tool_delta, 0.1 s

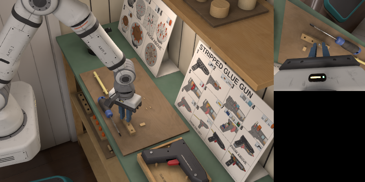R -41 997 893, 0 100 0, -85 0 52, 18. Base. Camera 1035, 0 69 72, 100 0 0

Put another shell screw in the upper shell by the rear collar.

R500500503500500500500
